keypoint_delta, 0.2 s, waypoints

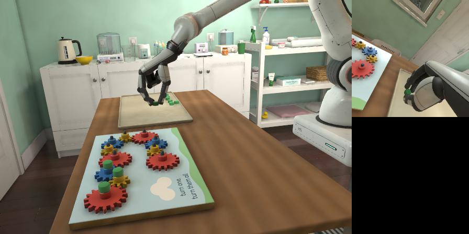R -89 251 980, 1 100 0, -100 1 8, 14, tips 21 49 176, 34 84 178, 9 84 178, -14 60 79, -31 59 72. Base. Camera 348, -2 31 95, 100 5 0

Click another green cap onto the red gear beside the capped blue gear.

R487500450486500500513500497t501511497i499495498m500496498r500500500l501500500 B500500500
